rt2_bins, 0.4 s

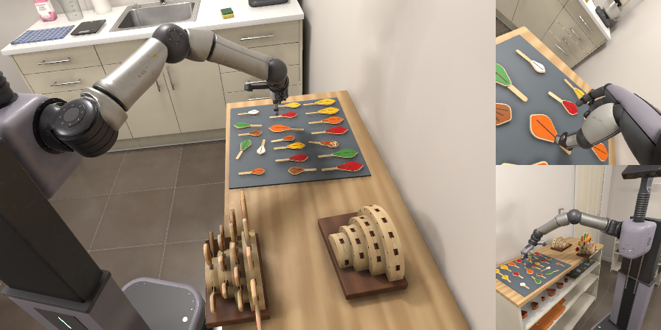R 547 -480 100, 0 0 -100, 100 2 0, 37, tips 13 6 105, 13 73 105, 5 37 63, -8 34 55. Base. Camera -398 -664 712, 70 24 -67, 23 -97 -11

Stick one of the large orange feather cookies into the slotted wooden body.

0 124 133 69 128 128 132 140 128 128 128 128 128 128 128 128 128 128 128 128 128 128 128
